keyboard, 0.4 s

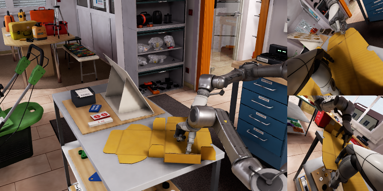R 264 686 1221, -9 99 -14, -51 -16 -85, 18, tips 16 27 123, 17 75 124, 7 47 80, -11 44 71. L 159 678 1016, -19 98 -2, 24 2 -97, 73, tips 9 11 132, 16 -110 135, 7 -47 80, -11 -43 71. Base. Camera 692, -1 39 92, 100 2 0

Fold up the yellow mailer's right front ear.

R> a1 r1 s2 L> x15
